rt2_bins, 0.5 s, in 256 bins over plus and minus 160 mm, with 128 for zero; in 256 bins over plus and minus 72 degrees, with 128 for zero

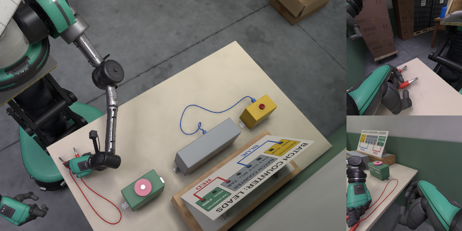R 474 -240 110, 7 55 -83, 99 5 12, 13, tips 17 27 106, 17 67 108, 6 43 74, -10 40 66, -21 39 60. L 402 -50 -4, -44 18 -88, 37 93 0, 12, tips 18 -28 106, 18 -66 107, 6 -44 75, -10 -40 66, -21 -40 59. Base. Camera 842 -117 1202, -23 35 -91, 73 68 8

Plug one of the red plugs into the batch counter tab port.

0 128 128 128 128 128 128 220 128 128 128 128 128 128 128 128 128 128 128 128 128 128 128 128 128 128 128 128 128 246 128 124 127 129 134 128 128 128 128 128 128 128 128 128 128 128 128 128
